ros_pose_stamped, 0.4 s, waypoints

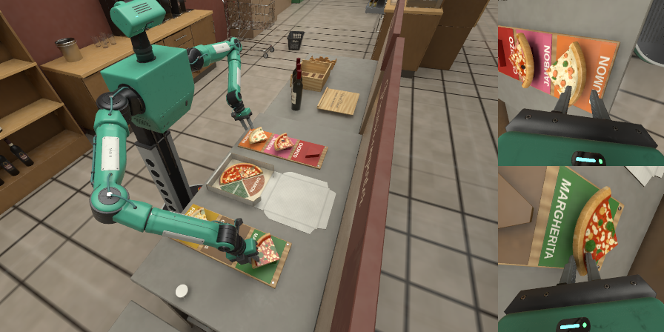R 718 -397 64, 36 20 -91, 79 45 41, 19. L 345 343 87, 42 -1 -91, -91 1 -42, 37. Base. Camera 916 -741 984, -34 62 -71, 90 43 -5
right_pose: {position: {x: 0.7182, y: -0.3971, z: 0.0643}, orientation: {x: 0.491, y: 0.845, z: 0.181, w: 0.109}}
right_gripper: {position: 0.0193}
left_pose: {position: {x: 0.3450, y: 0.3425, z: 0.0866}, orientation: {x: -0.685, y: 0.696, z: -0.155, w: 0.150}}
left_gripper: {position: 0.0371}
base: {forward: 0.0000, left: 0.0000, turn_left: 0.000}

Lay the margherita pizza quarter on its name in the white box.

right_pose: {position: {x: 0.7173, y: -0.3984, z: 0.0870}, orientation: {x: 0.493, y: 0.844, z: 0.184, w: 0.105}}
right_gripper: {position: 0.0159}
left_pose: {position: {x: 0.3453, y: 0.3426, z: 0.0868}, orientation: {x: -0.685, y: 0.696, z: -0.155, w: 0.150}}
base: {forward: -0.0001, left: 0.0000, turn_left: 0.000}
